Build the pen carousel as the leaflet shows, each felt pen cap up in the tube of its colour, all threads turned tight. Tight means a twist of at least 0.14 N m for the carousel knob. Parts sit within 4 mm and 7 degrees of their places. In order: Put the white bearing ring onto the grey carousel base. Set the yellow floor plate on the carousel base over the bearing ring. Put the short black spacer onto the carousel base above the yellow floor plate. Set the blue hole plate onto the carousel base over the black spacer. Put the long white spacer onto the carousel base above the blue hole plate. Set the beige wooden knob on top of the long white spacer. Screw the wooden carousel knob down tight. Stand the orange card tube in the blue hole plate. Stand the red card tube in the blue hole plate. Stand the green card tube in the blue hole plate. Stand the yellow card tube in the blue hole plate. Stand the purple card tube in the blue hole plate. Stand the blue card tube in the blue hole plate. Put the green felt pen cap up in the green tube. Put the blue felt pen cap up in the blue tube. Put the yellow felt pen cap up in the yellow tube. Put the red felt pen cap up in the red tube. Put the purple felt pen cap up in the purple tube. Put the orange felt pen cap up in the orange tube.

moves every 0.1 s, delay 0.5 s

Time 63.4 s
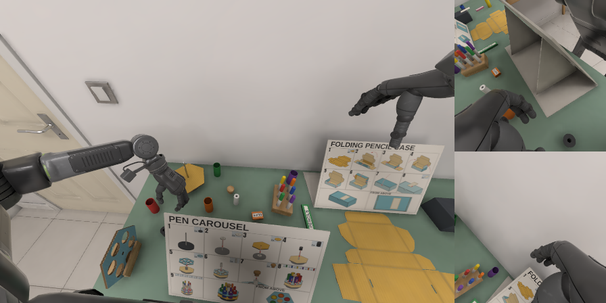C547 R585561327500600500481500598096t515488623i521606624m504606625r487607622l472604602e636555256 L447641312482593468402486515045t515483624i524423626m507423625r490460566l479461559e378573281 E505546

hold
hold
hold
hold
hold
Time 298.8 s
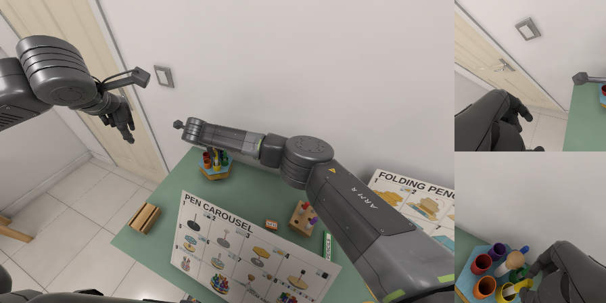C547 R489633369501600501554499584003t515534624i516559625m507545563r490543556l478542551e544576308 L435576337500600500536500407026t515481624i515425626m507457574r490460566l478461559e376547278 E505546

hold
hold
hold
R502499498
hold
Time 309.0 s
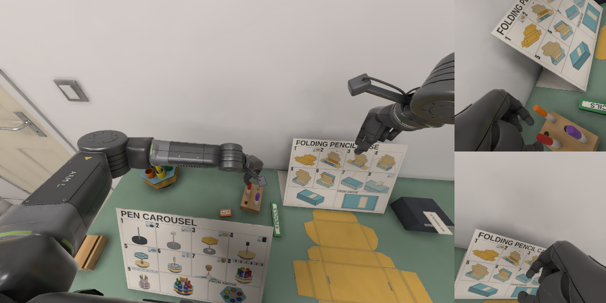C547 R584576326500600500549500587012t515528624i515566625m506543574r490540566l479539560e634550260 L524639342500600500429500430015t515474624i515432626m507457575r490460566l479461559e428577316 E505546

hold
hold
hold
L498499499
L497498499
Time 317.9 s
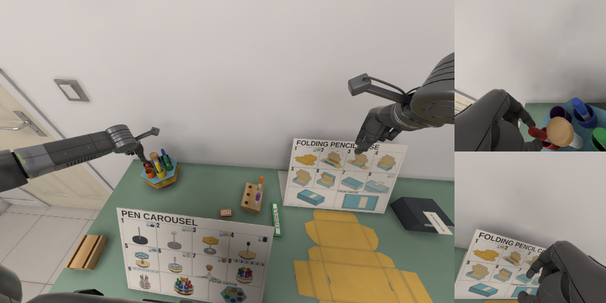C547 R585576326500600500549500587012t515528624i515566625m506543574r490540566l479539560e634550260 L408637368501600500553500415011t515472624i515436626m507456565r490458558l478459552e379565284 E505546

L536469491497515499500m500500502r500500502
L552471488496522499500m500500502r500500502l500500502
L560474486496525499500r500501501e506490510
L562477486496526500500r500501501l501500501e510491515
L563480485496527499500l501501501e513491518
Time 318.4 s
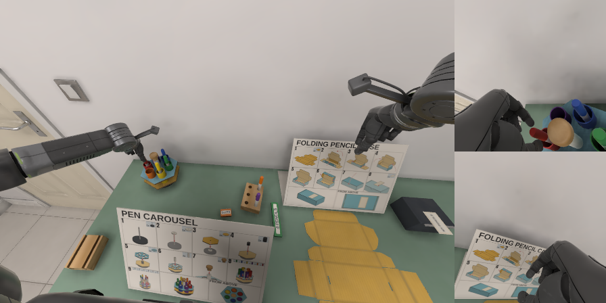C547 R585576326500600500549500587012t515528624i515566625m506543574r490540566l479539560e634550260 L410633368501600500551500414012t515472624i515434626m506457572r490459564l478460557e378564283 E505546

L564484483497528499500
L564487482497528499500
L564491481498528499500
L564495480498528499500
L563498479499528498500e525499523
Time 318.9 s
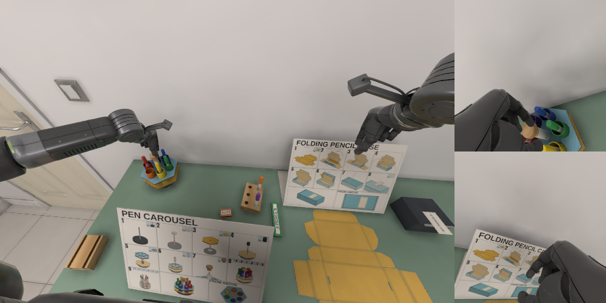C547 R585576326500600500549500587012t515528624i515566625m506543574r490540566l479539560e634550260 L436620362500600494515494401012t515472624i515434626m506457574r490460566l479460559e382560289 E505546

L563500478500528498500e527499523
L563502477501528498500e529501523
L562507476501527498500e533508523
L560510475502527498500e533509521
L559513475502527497500e537511520
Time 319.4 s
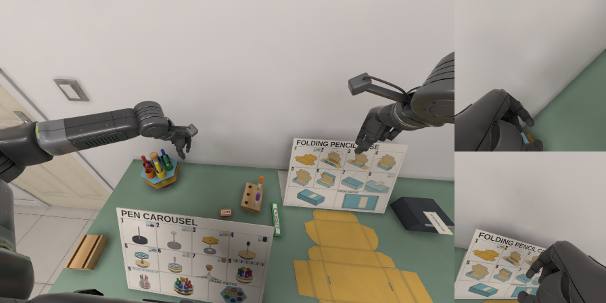C547 R585576326500600500549500587012t515528624i515566625m506543574r490540566l479539560e634550260 L468616354497599490468489406012t515472624i515434626m506457574r490460566l479461560e392559300 E505546

L558518474502527497500e538514518
L557521474503526497500e540516516
L555524474503525497500
L551525476503524496500
L539526481502519497500
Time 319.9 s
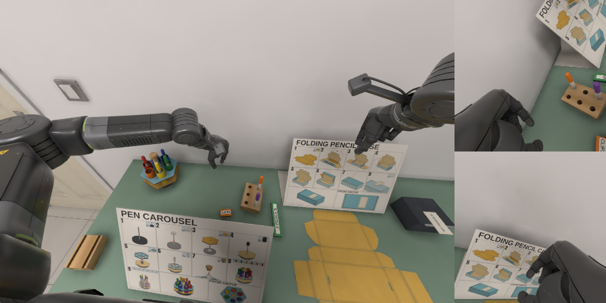C547 R584576326500600500549500587012t515528624i515566625m506543574r490540566l479539560e634550260 L498619343496600493428492431012t515472624i515434626m506457574r490460566l479461560e408562311 E505546

L524525488502512498500
L510520494
L502511497
L499502499500500499500
hold
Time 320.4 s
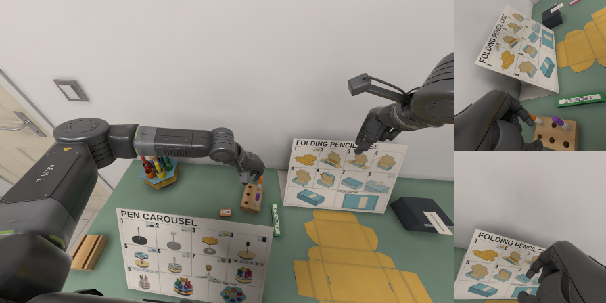C547 R584576326500600500549500587012t515528624i515566625m506543574r490540566l479539560e634550259 L526631332499600499405498468012t515472624i515434626m506457574r490460566l479461560e427571317 E505546

hold
hold
hold
hold
L498499499
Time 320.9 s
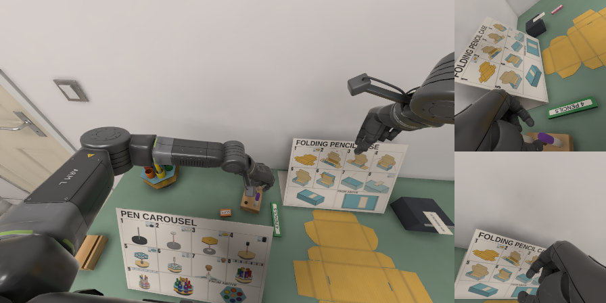C547 R584576326500600500549500587012t515528624i515566625m506543574r490540566l479539560e634550260 L531638329500600500403500475012t515472624i515434626m506457574r490460566l479461560e430574317 E505546

hold
hold
hold
L498507499t500502500i500498500
L498515499
L498520499
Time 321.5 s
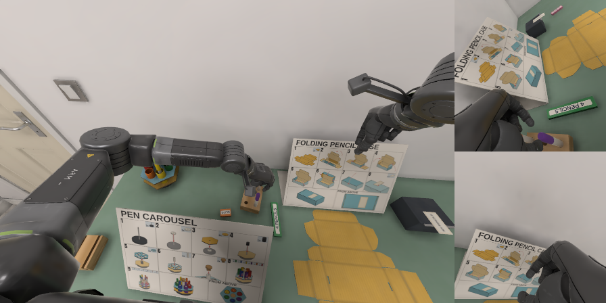C547 R584576326500600500549500587012t515528624i515566625m506543574r490540566l479539560e634550260 L531638330500600500403500475012t515472624i515434626m506457574r490460566l479461560e430574317 E505546

L499518500e504507499
L499512499
hold
hold
hold
Lt500495500i500506500
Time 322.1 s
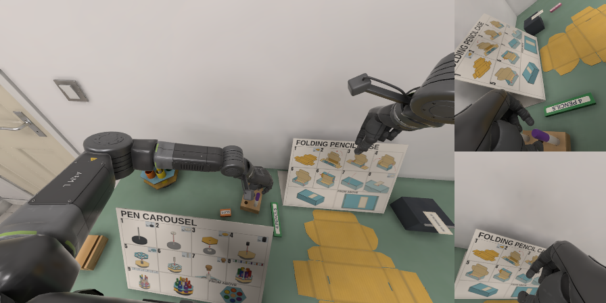C547 R584576326500600500549500587012t515528624i515566625m506543574r490540566l479539560e634550260 L530644330500600500403500475015t515474624i515432626m506457574r490460566l479461560e431578316 E505546

hold
Lt500495500i501506500
Lt500496500i501506500
Lt500496500i501506500
Lt500496500i501506500
Lt500497499i500505498r500500499l500500499
Lt501492497i501508496m500500498r500500497l500500498
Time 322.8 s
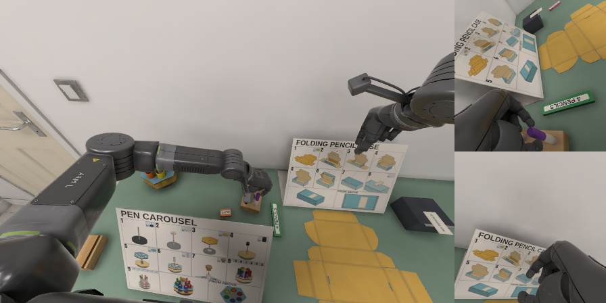C547 R584576326500600500549500587012t515528624i515566625m506543574r490540566l479539560e634550260 L530646329500600500403500475008t515470624i515437626m506457574r490460566l479461560e431578316 E505546

Lt501488496i502511495m500500497l501500497
Lm500500497r500500497
Lm500500497r500500497l501499497
Lm500500497r500500497
L499492499m500500497r500500497l500500498
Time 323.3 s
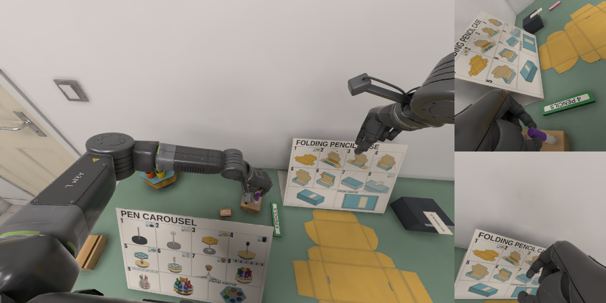C547 R584576326500600500549500587012t515528624i515566625m506543574r490540566l479539560e634550260 L530646330500600500403500475004t515468625i516442626m506457574r490460566l479461559e431578316 E505546

L499481499m500500497r500500497l500500498
L499469500
L499462499m500500497r500499498l500499498
L498455500
L498447499m500500497r500499498l500499498
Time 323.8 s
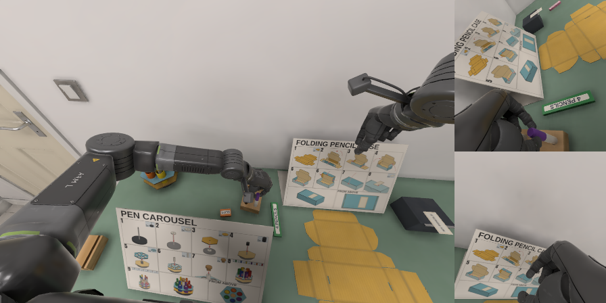C547 R584576326500600500549500587012t515528624i515566625m506543574r490540566l479539560e634550260 L530646329500600500403500475003t515467624i516442625m506456569r490460561l479460555e431578317 E505546

L493440502e494463503
L486436505500499500500
L475439510500498500500m500499499r499499499l500499499
L463447514500497500500
L452459519500497500500
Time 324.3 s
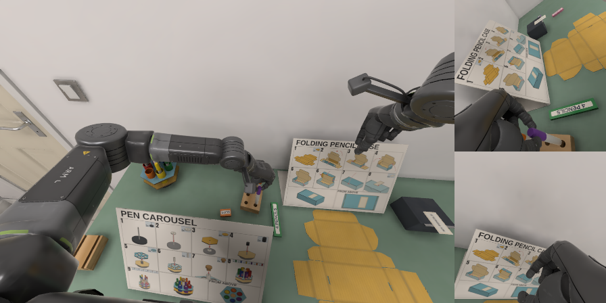C547 R584576326500600500549500587012t515528624i515566625m506543574r490540566l479539560e634550260 L530629330500600500403500475003t515467624i516442625m507456565r490459558l479460552e429568318 E505546

L444471523500496500500r500498500
L440483525499495500500e458496480
L438492526499495500500e458499477
L437497527500495501500
L437500526500496501500
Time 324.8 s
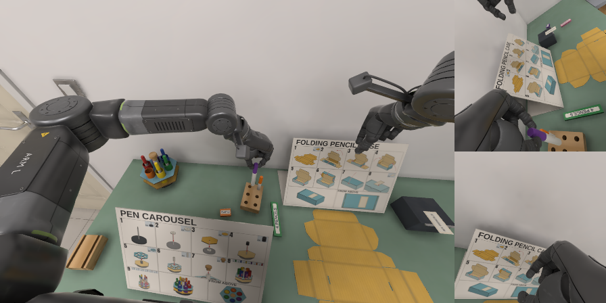C547 R584575326500600500549500587012t515528624i515566625m506543574r490540566l479539560e633550260 L519600334500600500404500472004t515467624i516442625m507455563r490458556l478458551e416553315 E505546

L437499526500496500500
L437499526500495500500
L437499526500495500500e478503479
L437499526500495501500e481502482
L437499526500495501500e486501484
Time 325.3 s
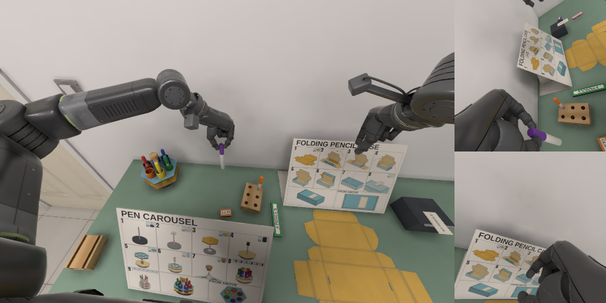C547 R585576326500600500549500587012t515528624i515566625m506543574r490540566l479539560e634550259 L490595347500600500407500464004t515467624i516442625m507455563r490457556l478458550e396554303 E505546

L437499527500495500500t502488497i501510497e488502487
L438500526500496500500e492502491
L438500526501496500500e494501494
L439505526501495501500
L442514524500495501500
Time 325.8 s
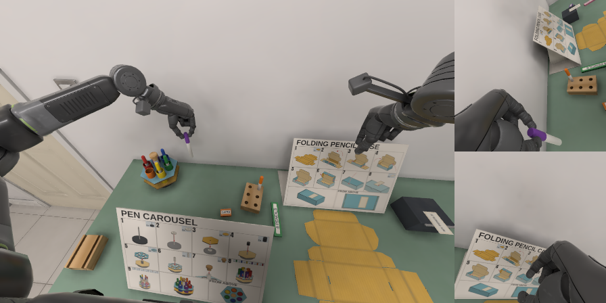C547 R585576326500600500549500587012t515528624i515566625m506543574r490540566l479539560e634550260 L459595360500600500410500457004t515467624i516442625m507455563r490457556l478458550e385556293 E505546

L450527521500496501500
L462540516500497500500
L477545510
L490538503
L497525500
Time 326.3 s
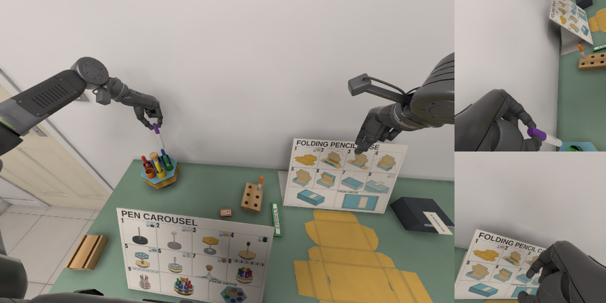C547 R585576326500600500549500587012t515528624i515566625m506543574r490540566l479539560e634550260 L429596373500600500413500450003t516466624i516441626m507455563r490457556l478458550e383558291 E505546

hold
hold
L501498499t501490497i502512496
Le500496501
hold
